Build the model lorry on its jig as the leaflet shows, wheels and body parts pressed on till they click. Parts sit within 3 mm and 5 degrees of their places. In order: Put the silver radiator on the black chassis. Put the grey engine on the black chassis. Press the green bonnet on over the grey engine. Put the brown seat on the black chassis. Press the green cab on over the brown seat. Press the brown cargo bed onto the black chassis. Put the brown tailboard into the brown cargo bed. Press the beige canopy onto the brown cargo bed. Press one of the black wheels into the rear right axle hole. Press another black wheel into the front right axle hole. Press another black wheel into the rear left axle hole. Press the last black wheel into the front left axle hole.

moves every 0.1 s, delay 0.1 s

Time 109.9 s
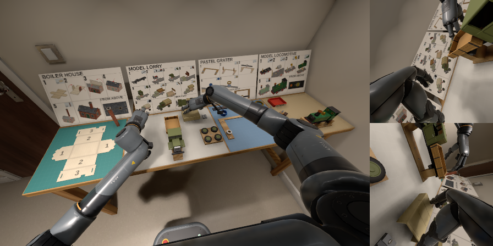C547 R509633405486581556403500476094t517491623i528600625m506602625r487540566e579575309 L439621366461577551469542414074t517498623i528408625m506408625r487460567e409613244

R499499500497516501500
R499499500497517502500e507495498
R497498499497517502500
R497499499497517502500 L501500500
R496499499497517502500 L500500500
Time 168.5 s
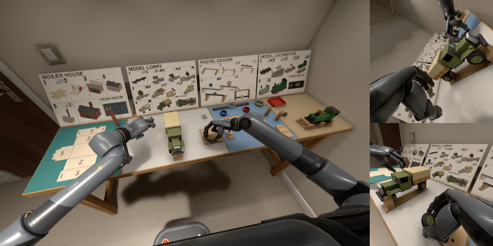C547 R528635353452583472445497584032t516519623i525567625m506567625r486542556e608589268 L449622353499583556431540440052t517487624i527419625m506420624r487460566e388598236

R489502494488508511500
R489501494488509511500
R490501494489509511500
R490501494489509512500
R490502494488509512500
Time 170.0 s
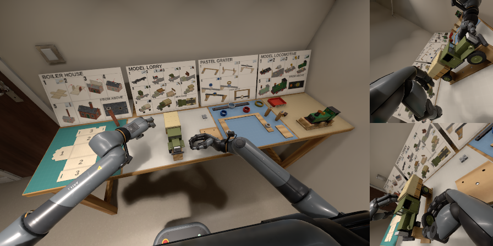C547 R507636342404513475481535592032t516519623i525567625m506567625r486542556e598604253 L449622353499583556431540440052t517487624i527419625m506420624r487460566e388598236

R495500499
hold
hold
R498501499501500499500
R495502499502501498500
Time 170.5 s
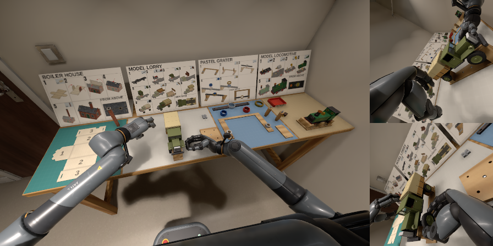C547 R503636342404511476481536591032t516519623i525567625m506567625r486542556e597605253 L449622353499583556431540440052t517487624i527419625m506420624r487460566e388598236

R495502499
R496501499
R496500499
R496500499
R496500499
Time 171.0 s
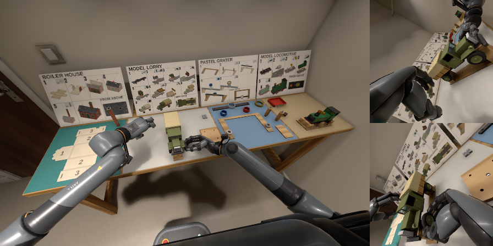C547 R500637341404513477483535592032t516519623i525567625m506567625r486542556e597605253 L449622353499583556431540440052t517487624i527419625m506420624r487460566e388599236

R496500499
R495500499
R495500499t503522495i499489497m500489496r500501500
Rt503520496i499490498m500491497
R499500500
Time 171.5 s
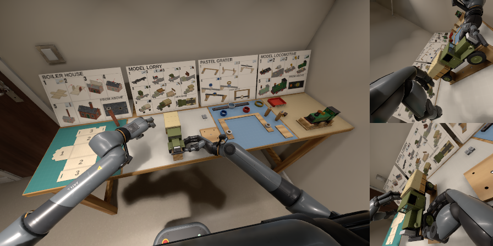C547 R498637341404513477483535592032t516519623i525567625m506567625r486542556e596606254 L449622353499583556431540440052t517487624i527419625m506420624r487460566e388599236

hold
hold
R496500499
R493500498t502521495i499489497m500490496
R491500498t502524494i499488496m500489495
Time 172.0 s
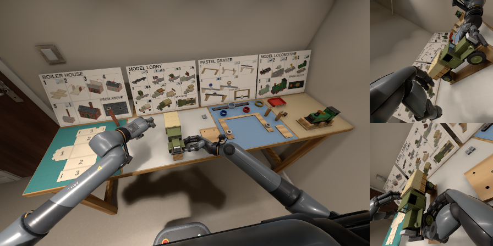C547 R498637341404513477483535592032t517518624i525567625m506567625r486543556e596606254 L449622353499583556431540440052t517487624i527419625m506420624r487460566e388599236

R489500497t503527493i499486496m500487495
R487500497t503531492i499486496m500487495 L497500500
R486500496
R487500496500499500500i499486496 L497500499
Rt503530492 L496501499
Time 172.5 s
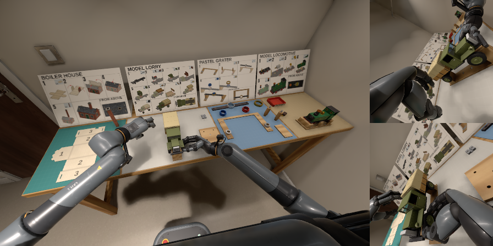C547 R496637341403513477483535592032t517518623i525566624m506566624r486543556e594606254 L449621353499583556431540440052t517487624i527419625m506420624r487460566e387598236

R491500497
R496500498
R499500499
R502500499 L499500500
R504500500
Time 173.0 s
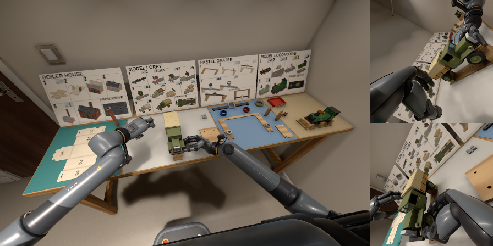C547 R497637341404513476482535592032t517518623i525566625m506566624r486543556e596606254 L449622353499583556431540440052t517487624i527419625m506420624r487460566e387598236

R505500501 L502500501
R505500500t502523495i499489497m500490496
R504500500 L502499500
Rt502526494i499487496m500488496
Rt502529493i499486496m500487495
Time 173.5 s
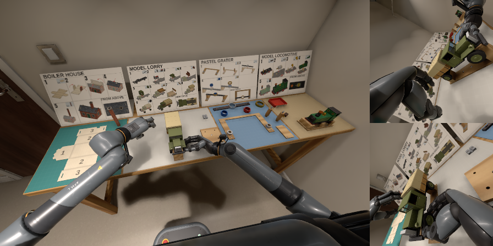C547 R499636341404513477482535592032t517518623i525567625m506567624r486543556e597606253 L450622353499583556431540440052t517487624i527419625m506420624r487460566e389599236

Rt502523495i499488497m500489496
R502501500t500507499i500496499m500496499 L501500500
R501501500t500499500i500500499m500500499
R500500500t500498500i500501500m500501500 L500500499
R502500500t500498500i500502500m500502500
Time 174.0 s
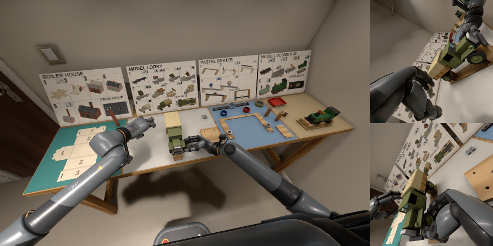C547 R498637340404513477482535592034t517518624i525568625m506568625r486543556e596606254 L450622353499583556431540440052t517487624i527419625m506420624r487460566e388599236

R509497502t500498500i500502500m500502500
R516493504t500496500i501507500m500507500r500499502 L499500500
R522486504t500493500i501511500m500511500r500499505
R526478505t500497500i501509500r500499505
R525468505r500499505
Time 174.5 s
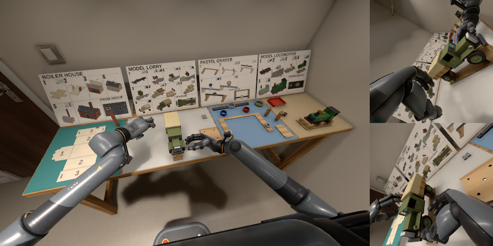C547 R505633342404513477483535592046t517513624i526576625m506575625r487542558e599603253 L449622353499583556431540440052t517487624i527419625m506420624r487460566e388598236

R524463505t500502500r500499505
R521466504r500499504
R516473503r500499503
R508485502
R502496501
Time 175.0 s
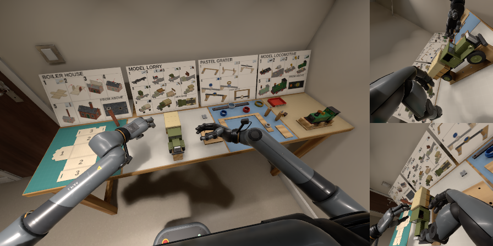C547 R517616345404513477483535592051t517513624i527581625m506580625r487541566e607595251 L449622353499583556431540440052t517487624i527419625m506420624r487460566e388598236

hold
R500500500
hold
R501500500 L501499500
hold
hold
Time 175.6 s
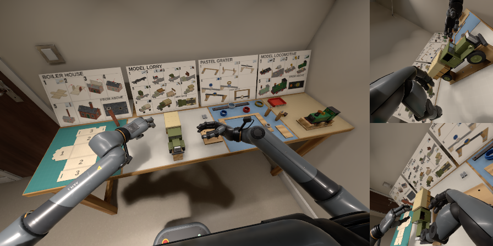C547 R518614345404513477482535592051t517513624i527581625m506580625r487540566e607595251 L449622353499583556431540440052t517487624i527419625m506420624r487460566e388598236

hold
hold
hold
hold
hold
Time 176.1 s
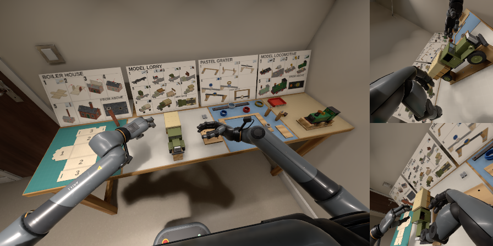C547 R518614345404513477482535592051t517513624i527581625m506580625r487540566e607595251 L449622353499583556431540440052t517487624i527419625m506420624r487460566e388598236

hold
hold
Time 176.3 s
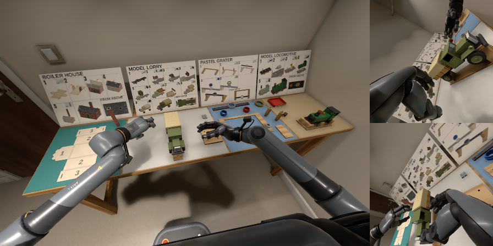C547 R518615345404513477482535592051t517513624i527581625m506580625r487540566e607595251 L449622353499583556431540440052t517487624i527419625m506420624r487460566e388598236

hold
hold
R499500500
done
